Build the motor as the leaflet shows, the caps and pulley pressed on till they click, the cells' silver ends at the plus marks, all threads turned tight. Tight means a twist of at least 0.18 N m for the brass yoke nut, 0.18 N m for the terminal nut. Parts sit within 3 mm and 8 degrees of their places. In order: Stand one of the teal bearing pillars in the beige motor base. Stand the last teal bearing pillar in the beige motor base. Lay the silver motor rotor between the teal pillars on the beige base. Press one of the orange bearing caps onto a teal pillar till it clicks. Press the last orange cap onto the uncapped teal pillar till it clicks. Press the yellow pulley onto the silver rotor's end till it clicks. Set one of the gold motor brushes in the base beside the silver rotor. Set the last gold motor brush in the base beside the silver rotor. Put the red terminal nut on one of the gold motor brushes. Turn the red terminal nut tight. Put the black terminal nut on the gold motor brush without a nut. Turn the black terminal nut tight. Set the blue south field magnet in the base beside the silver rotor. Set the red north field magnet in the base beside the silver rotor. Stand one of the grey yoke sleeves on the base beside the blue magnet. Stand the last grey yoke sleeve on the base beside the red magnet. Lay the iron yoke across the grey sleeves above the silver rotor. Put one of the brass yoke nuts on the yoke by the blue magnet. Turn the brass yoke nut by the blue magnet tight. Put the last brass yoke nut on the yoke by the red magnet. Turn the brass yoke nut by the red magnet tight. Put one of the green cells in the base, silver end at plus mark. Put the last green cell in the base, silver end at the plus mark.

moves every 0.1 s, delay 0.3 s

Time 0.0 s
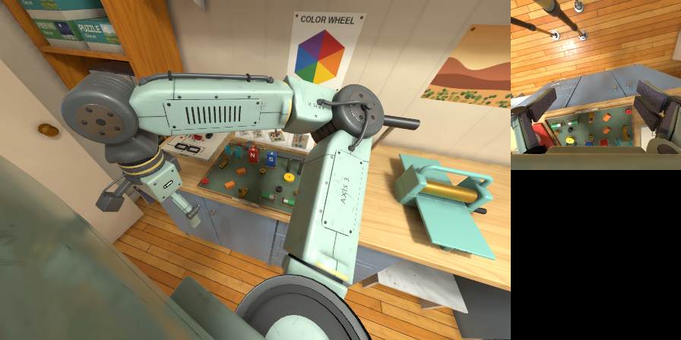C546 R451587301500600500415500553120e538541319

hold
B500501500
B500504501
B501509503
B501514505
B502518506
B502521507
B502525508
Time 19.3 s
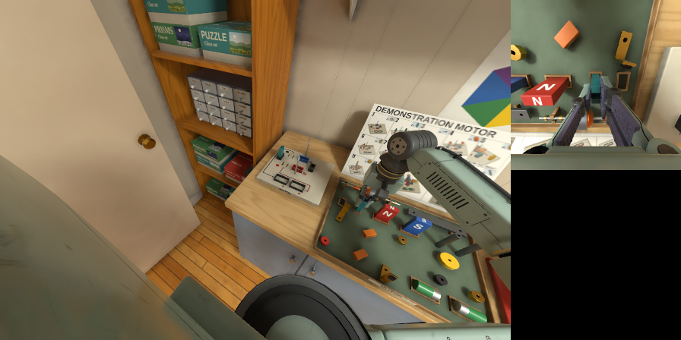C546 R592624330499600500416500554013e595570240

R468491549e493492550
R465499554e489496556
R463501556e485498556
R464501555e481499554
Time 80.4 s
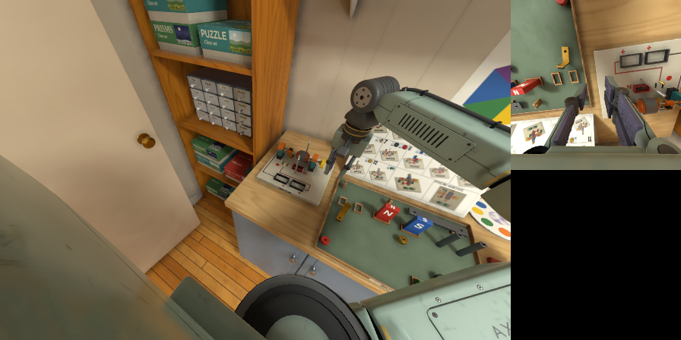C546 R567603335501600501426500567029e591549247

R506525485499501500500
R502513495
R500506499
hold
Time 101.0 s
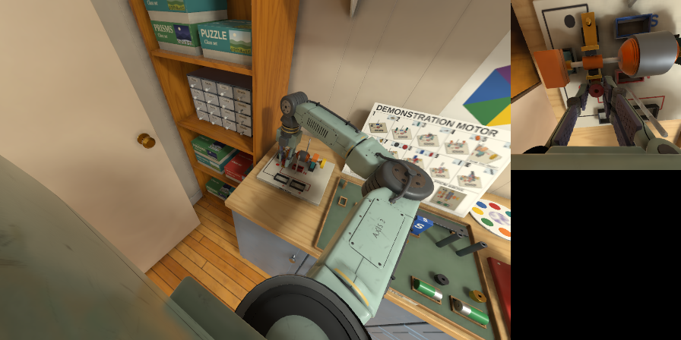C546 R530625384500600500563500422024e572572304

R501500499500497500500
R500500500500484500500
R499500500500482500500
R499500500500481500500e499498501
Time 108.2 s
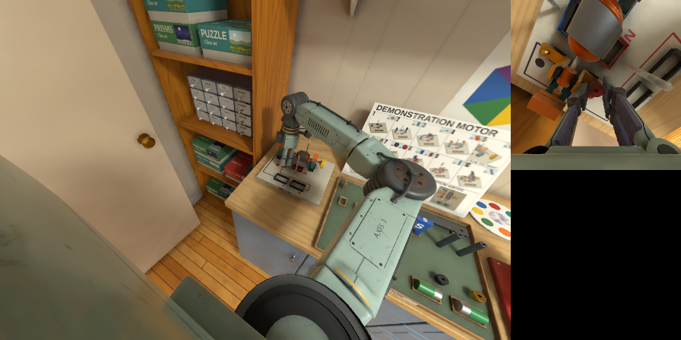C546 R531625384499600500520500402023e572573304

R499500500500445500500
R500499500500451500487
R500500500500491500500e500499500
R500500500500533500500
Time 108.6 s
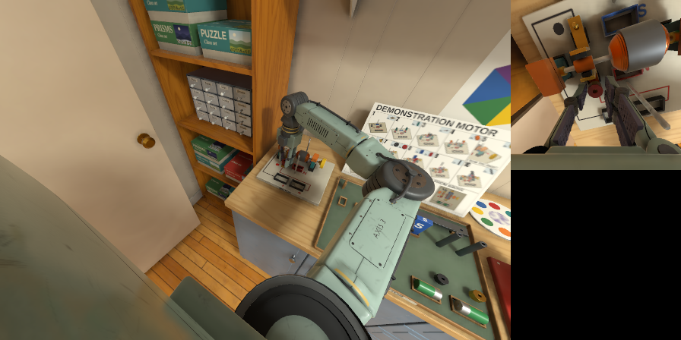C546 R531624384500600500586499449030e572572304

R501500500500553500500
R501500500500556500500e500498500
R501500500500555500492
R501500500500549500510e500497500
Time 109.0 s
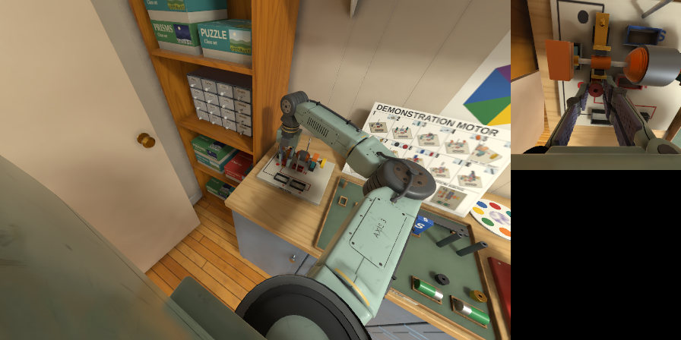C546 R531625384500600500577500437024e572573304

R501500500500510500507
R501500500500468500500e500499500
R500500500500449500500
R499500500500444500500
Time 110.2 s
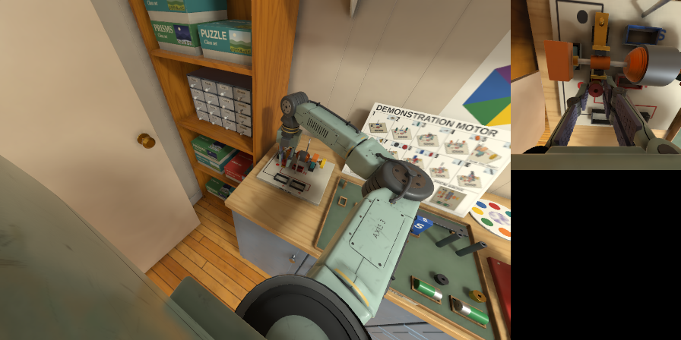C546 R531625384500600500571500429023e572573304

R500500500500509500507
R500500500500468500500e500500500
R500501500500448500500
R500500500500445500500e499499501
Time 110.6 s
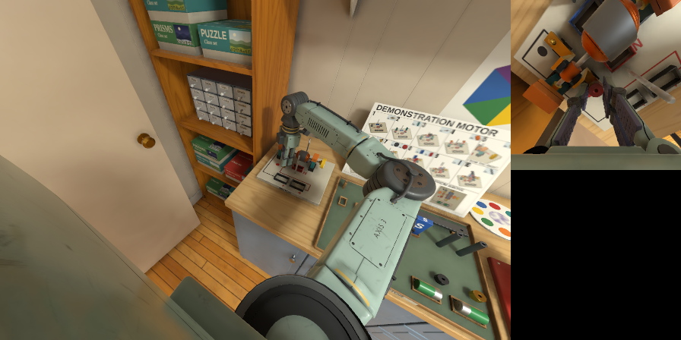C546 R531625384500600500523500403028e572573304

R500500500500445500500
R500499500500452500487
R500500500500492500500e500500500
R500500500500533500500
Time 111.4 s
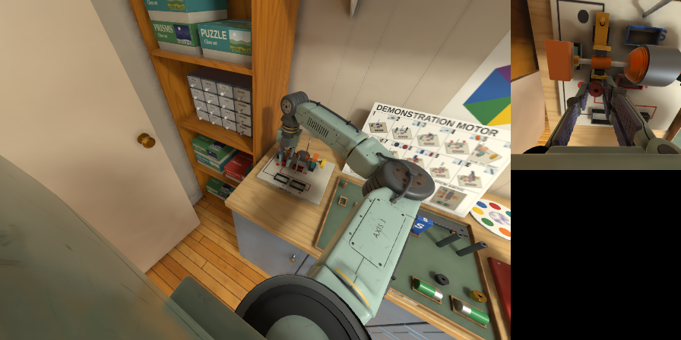C546 R531625384500600500570500429024e572573304

R501500500500510500507
R500500499500468500500e499501502
R499500500500448499500
R500500500500445499500e499499501
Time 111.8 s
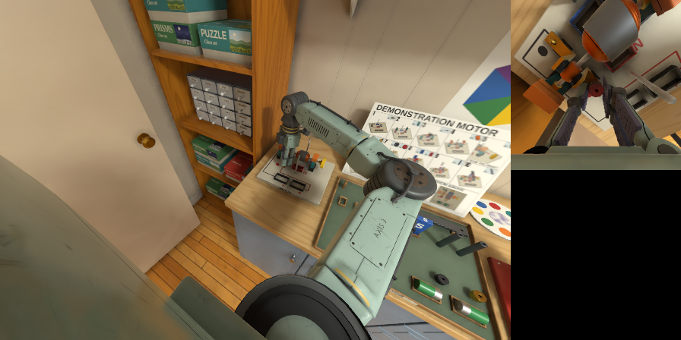C546 R531625384500600500518500402026e572573304

R500500500500444500500
R500500500500453500487
R500500500500491500500e500499500
R500500500500532500500
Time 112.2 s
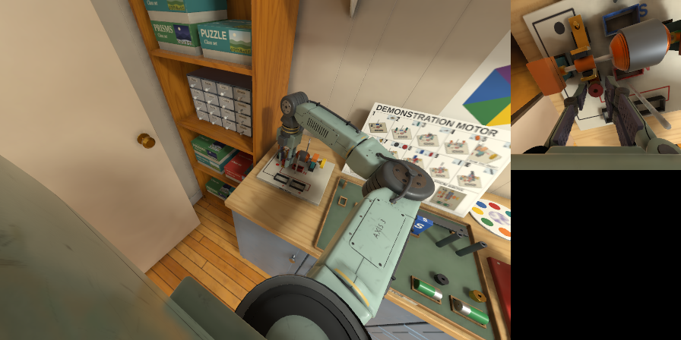C546 R531625384500600500580500441030e572573304

R501499500500552500500e500498500
R501499500500557500500e501496498
R501499499500556500492
R501499499500547500510e500497500
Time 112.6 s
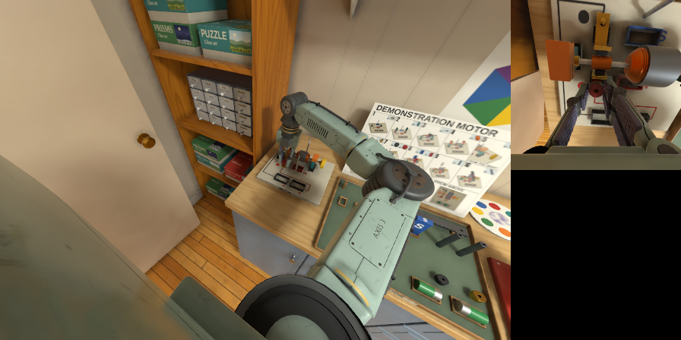C546 R531625384500600500578500438024e572573304

R501499499500509500507
R500499499500468500500
R499501500499448500500e499501501
R499501501500444500500
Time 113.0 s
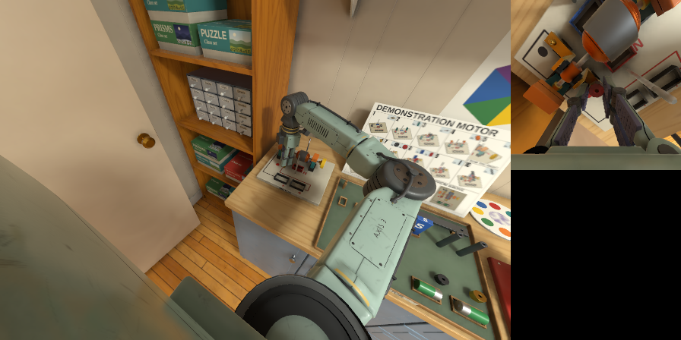C546 R531625384500600500518500402026e572572304

R500500501500444500500e499500501
R501500500500453500487
R500499500500490500500
R500500500500532500500e500498500
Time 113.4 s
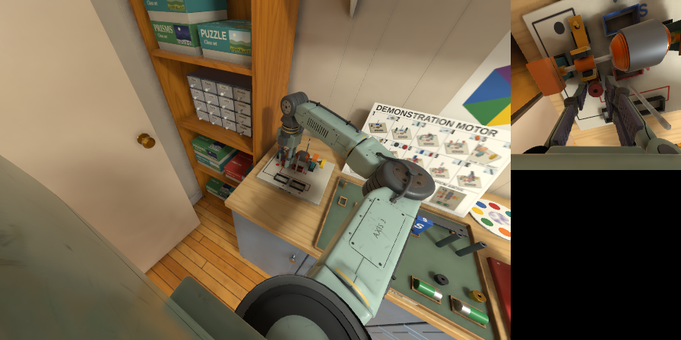C546 R531625384500600500586500448030e572573304

R501500500500552500500
R501500500500556500500e500497500
R501500499500556500491
R500500499500547500510
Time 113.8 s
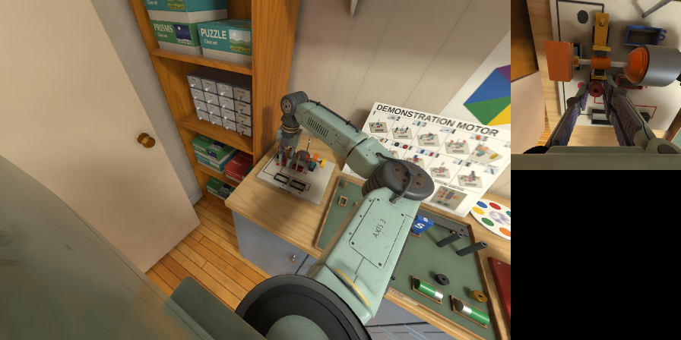C546 R531625384500600500578500437024e572573304

R500500499500509500507e500497500
R500500500500468500500
R500499500500448500500
R500500500500445500500e499503502
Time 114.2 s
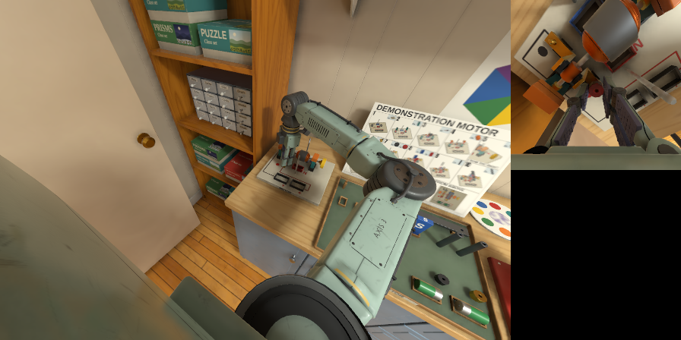C546 R531625384500600500523500403031e572572304

R500500500500444500500
R500500500500452500487e500500500
R500500500500490500500
R500500500500532500500e500498500
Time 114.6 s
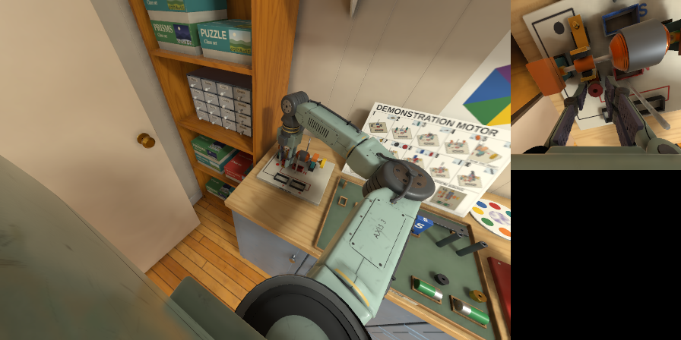C546 R531625384500600500586500449030e572574304

R500500500500553500500
R500500500500556500500e500498500
R501500500500556500500
R501500500500547499510e499496501
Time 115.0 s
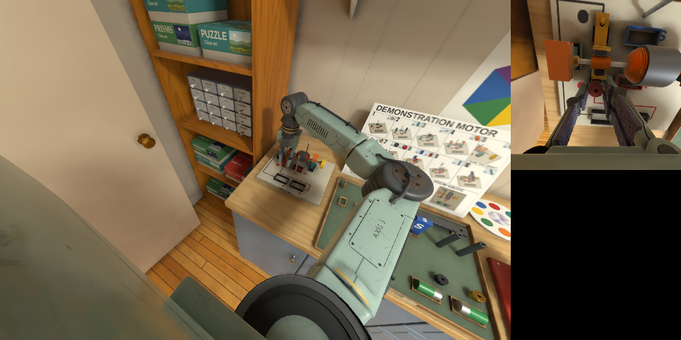C546 R531625384500600500578500437024e572574304

R501500500500509499507
R501500500500468500500e500499500
R500500500500448500500
R500500500500445500500e500501500
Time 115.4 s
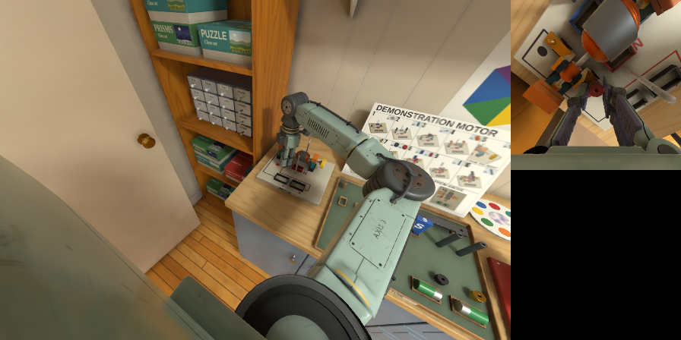C546 R531625384500600500518500402026e572572304

R499500500500444500500
R500500500500449500500
R500500500500468500500e500501500
R500500500500488500500
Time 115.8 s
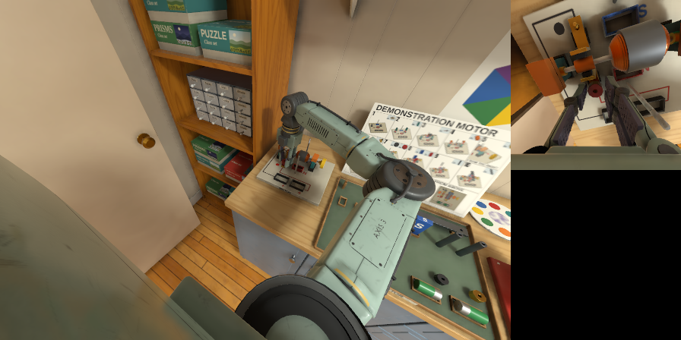C546 R531625384500600500580500440030e572573304

hold
hold
R500500500500523500487
R500500500500546500500e500498500
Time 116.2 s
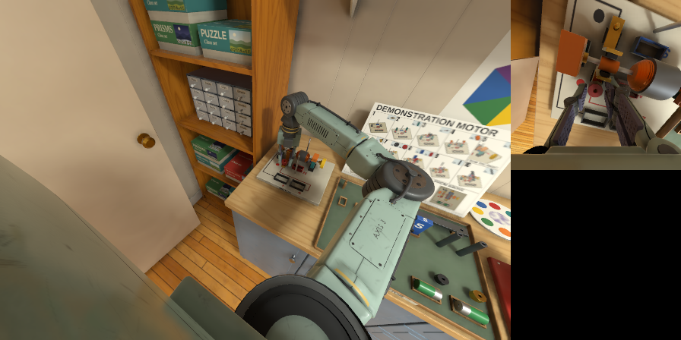C546 R531625384500600500597500476030e572573304

R500500500500555500500
R500499500500556500500e499496501
R500499500500555500500
R501499500500551500506e500498500
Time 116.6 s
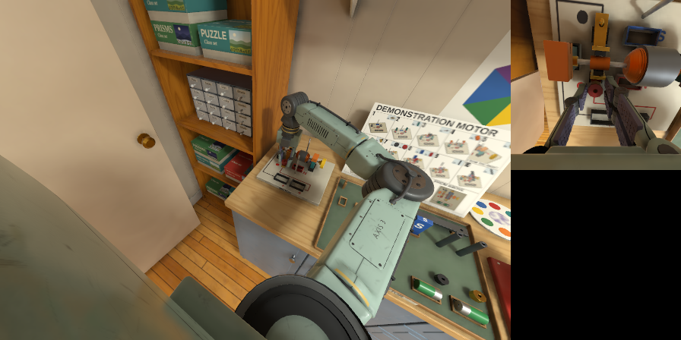C546 R531626384500600500577500437025e572574304

R501499500500525500500
R500500500500497500500
R500501500500484500500
R500500500500481500500
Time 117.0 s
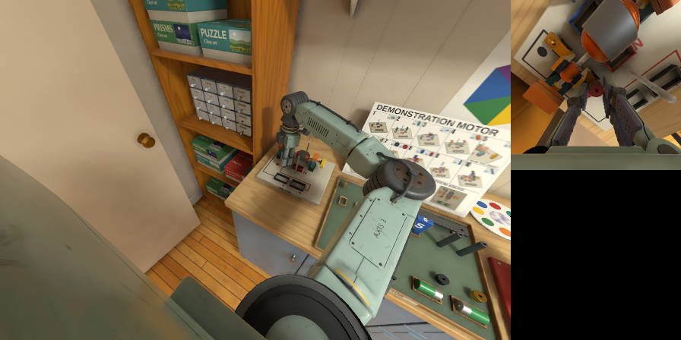C546 R531625384500600500514500401030e572572304

R500500500500481500500e500499500
R500500500500479500500
R500500500500466500500
R500500500500452500500e499500501
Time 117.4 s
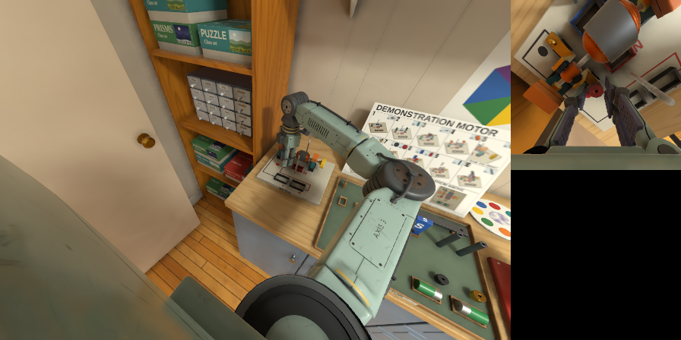C546 R531625384500600500535500406030e572573304

R499500500500447500500
R500500500500453500487e500501500
R500500500500490500500
R500500500500532500500e500497500
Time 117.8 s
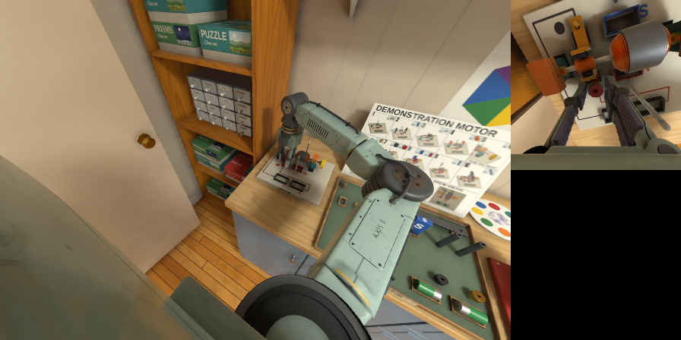C546 R531625384500600500586500449030e572573304

R500500500500551500500
R500500500500556500500e500499500
R500500500500555500500
R500500500500548500506e500498500
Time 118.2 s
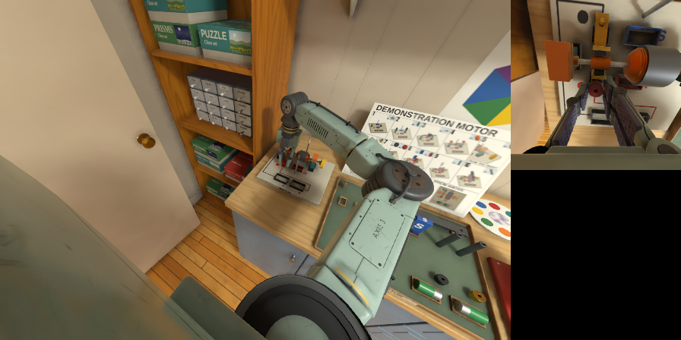C546 R531625384500600500577500437024e572573304

R500500500500509500500
R500500500500468500500e500500500
R500500500500448500500
R500500500500445500500e499499501
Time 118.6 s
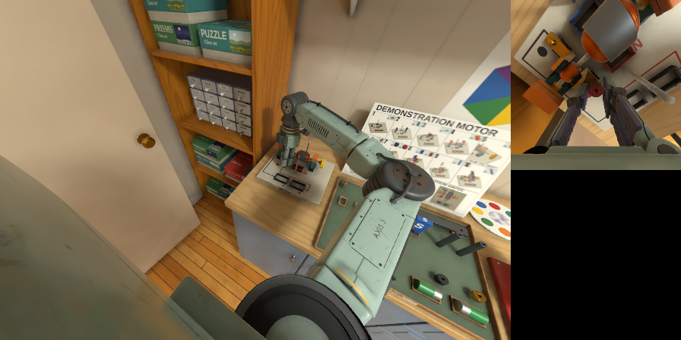C546 R531625384500600500518500402027e572573304

R500500500500444500500
R500500500500452500487
R500500500500491500500e500499500
R500500500500532500500
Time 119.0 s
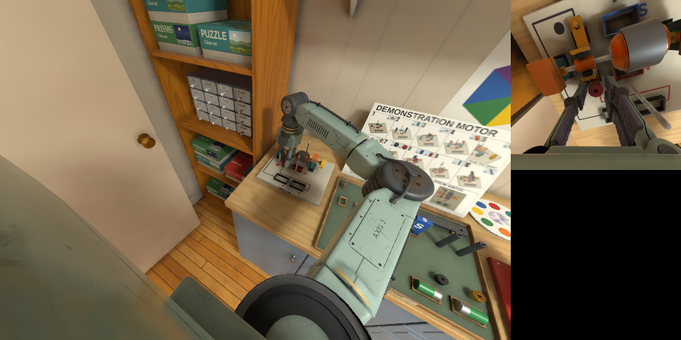C546 R531625384500600500580500441030e572573304

R501499500500552500500e500496500
R500499500500555500500
R500499500500556500492
R500499500500548500510e500497500
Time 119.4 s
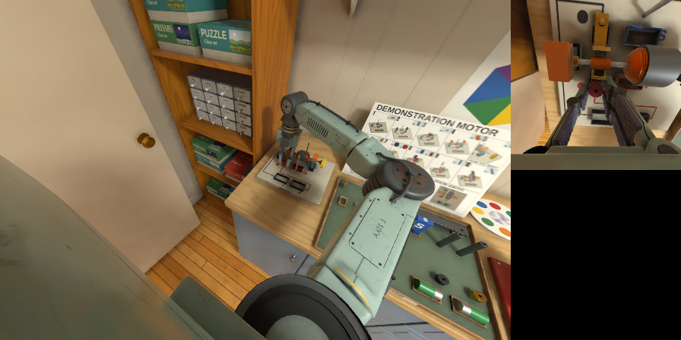C546 R531625384500600500578500437024e572573304

R500499500500509500507
R500499500500468500500
R500501500500448500500e500501500
R500501500500445500500
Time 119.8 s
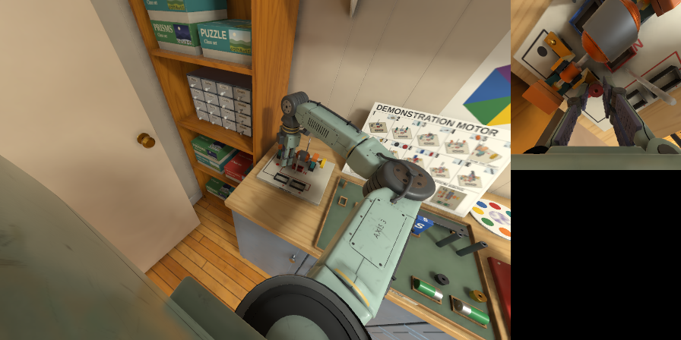C546 R531625384500600500518500402025e572572304

R500499500500444499500
R500500500500452500487e500501500
R500500500500492500500
R500500500500532500500
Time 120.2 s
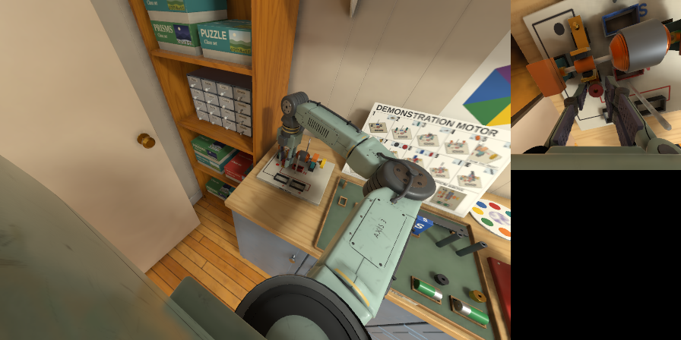C546 R531625384500600500581500441030e572574305

R501500500500552500500e500498500
R501500500500556500500
R501500499500556500492e500495500
R501500499500548500510
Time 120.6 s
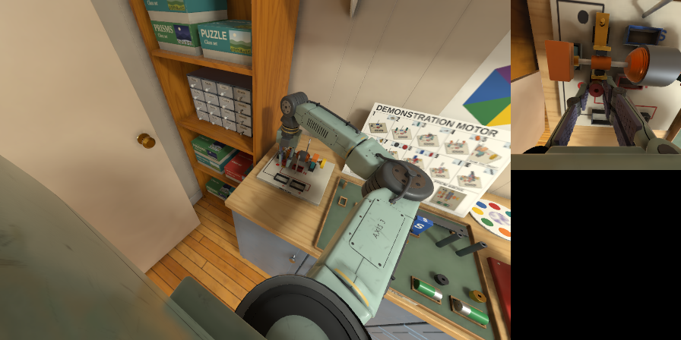C546 R531625384500600500578500437024e572573304

R500499499500509500507
R500500499500468500500e499501502
R500500500500447500500
R500500501500445500500e499500501
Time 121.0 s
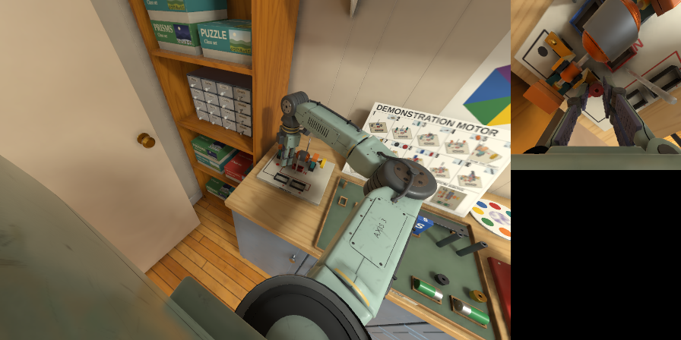C546 R531625384500600500518500402025e572572304

R500500500500445500500
R500500500500452500487
R500500500500491500500e500499500
R500500500500532500500
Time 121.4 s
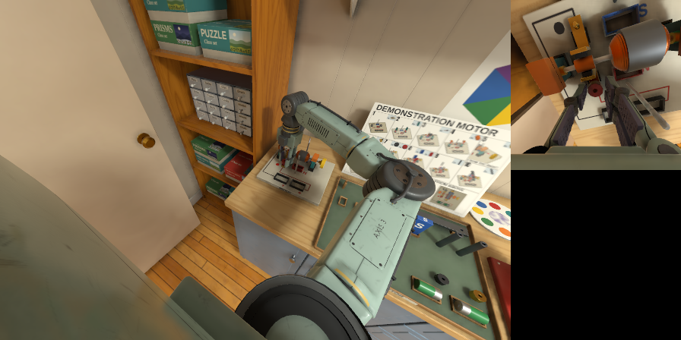C546 R531625384500600500580500440030e572573304

R501500500500552499500e501497498
R501500500500557500500
R501500499500556500492e501498499
R501500499500548500510
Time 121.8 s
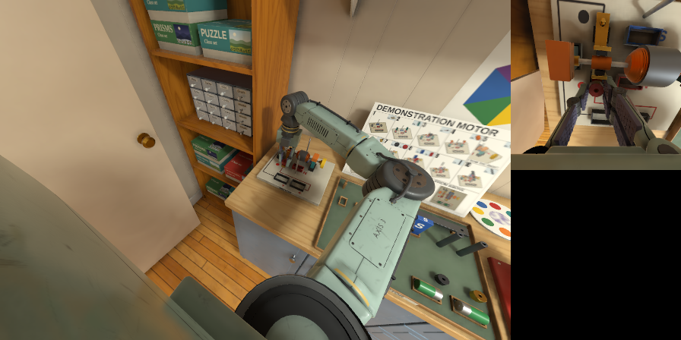C546 R531625384500600500578500437024e572573304

R501500499500510500507
R500500500499468500500e498499502
R499500500500448500500
R500499500500445500500e500501500
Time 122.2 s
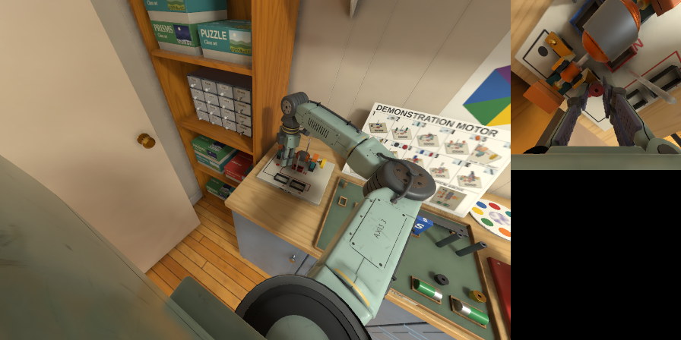C546 R531625384500600500518500402026e572573304

R501500500500446500500
R500500501500452500487e500498499
R499500500500491500500
R500499500500532499500
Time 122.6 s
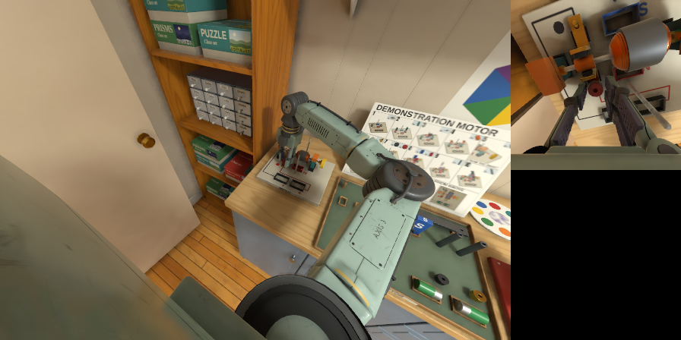C546 R531625384500600499586500450030e572574304

R500499500500552500500e500499500
R500499500500555500500
R500499500500555500500e500497500
R501499500500548500510
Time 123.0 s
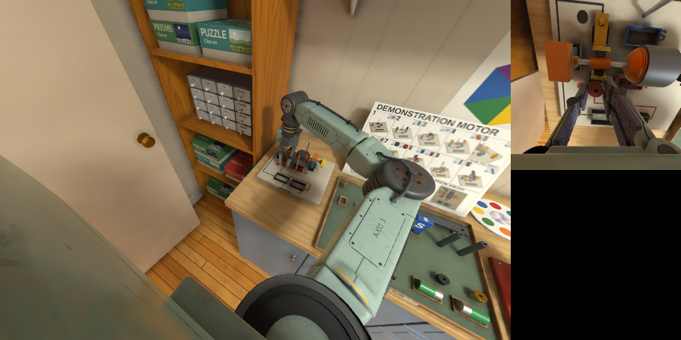C546 R531625384500600499577499437024e572572304

R501499500500511500507
R500500500500469500500e500500500
R499501500500448500500
R500500500500445500500e500502500
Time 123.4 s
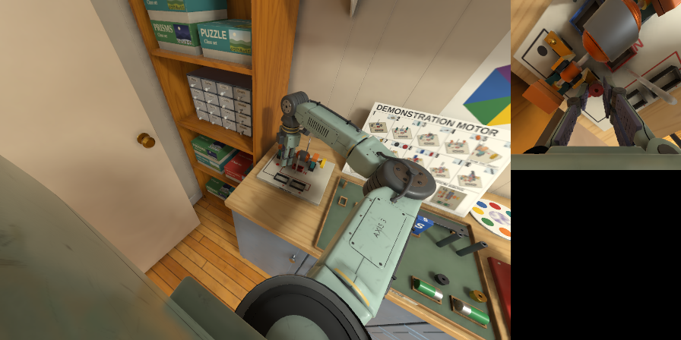C546 R531625384500600500518500402028e572573304

R500500500500444500500
R500499500500452500487e499499501
R500500499500491500500
R500500500501533500500
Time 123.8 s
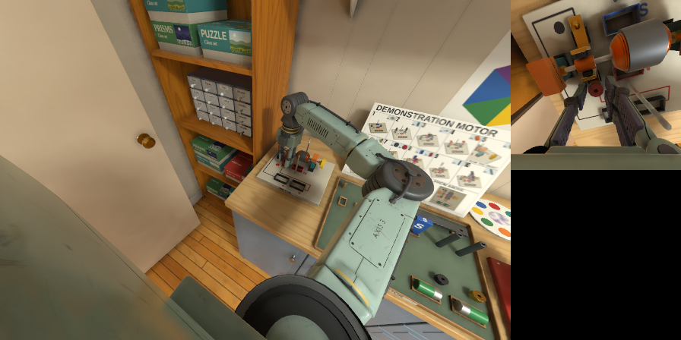C546 R531625384500600499580500441030e572574305

R501500500500551500500e501498499
R500500500500555500500
R500500500500556500492e500497500
R500500500500551500500
